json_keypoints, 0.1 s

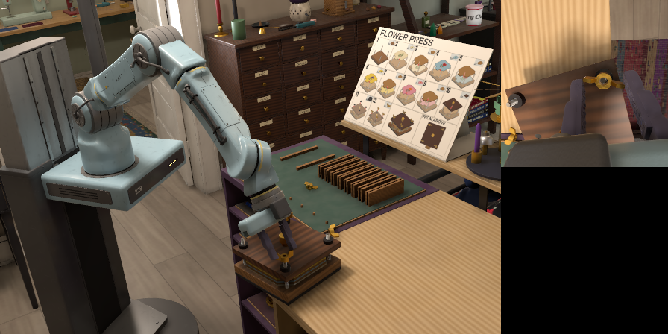R 722 -268 124, 48 -20 -86, -48 -87 -6, 37. Base. Camera 1143 -1207 788, -42 80 -42, 90 42 -10
{"arm": {"points": [665.1, -243.5, 226.7, 735.9, -243.0, 125.7, 708.4, -293.0, 122.4]}, "base": [0.0, 0.0, 0.000]}

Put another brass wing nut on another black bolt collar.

{"arm": {"points": [665.0, -243.5, 224.7, 733.5, -247.2, 123.4, 710.6, -288.8, 120.6]}, "base": [0.1, 0.1, 0.000]}
